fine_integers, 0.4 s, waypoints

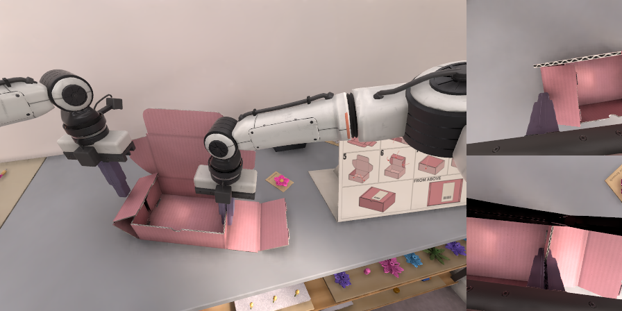R 470 -3 15, 0 0 -100, -18 -98 0, 3. L 512 253 90, -1 -4 -100, -16 -99 4, 0. Base. Camera 152 -4 502, 76 -3 -65, -4 -100 0
46993,-252,1493,31278,-2857,69,257,51232,25318,8992,30892,-2482,-88,0,0,0,0

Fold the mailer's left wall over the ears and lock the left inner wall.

46800,-231,-204,31308,-2847,-33,40,51141,23421,8264,30496,-2444,-191,29,12,-6,-4
